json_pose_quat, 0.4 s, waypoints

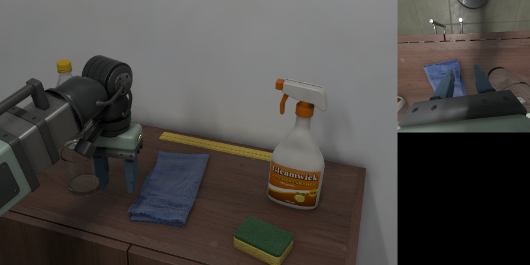R 438 -396 86, 0 0 -100, 36 93 0, 45. Camera -320 -415 662, 84 -15 -53, -17 -99 1
{"arm": {"position": [0.438, -0.396, 0.086], "rotation": [0.000, -0.182, -0.983, 0.001], "gripper": 0.045}}

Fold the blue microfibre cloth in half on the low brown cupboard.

{"arm": {"position": [0.425, -0.383, 0.147], "rotation": [0.001, -0.182, -0.983, 0.002], "gripper": 0.070}}
